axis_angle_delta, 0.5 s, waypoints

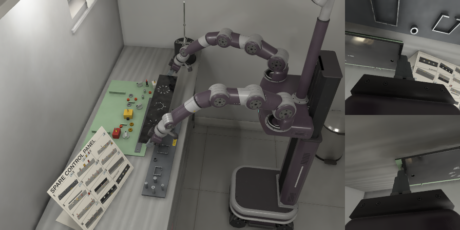R 699 -320 931, 51 -2 -86, 2 100 -1, 0. L 703 292 931, 52 1 -85, 0 100 1, 0. Base. Camera 345 1462 2309, 14 -71 -69, -99 -16 -3

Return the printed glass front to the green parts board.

right position: 0.4 0.6 -0.1; rotation: 0.89 0.07 0.46 0.9
left position: 0.3 -0.7 -0.1; rotation: -0.77 0.24 -0.60 0.9
base: 9.1 -1.1 -0.2
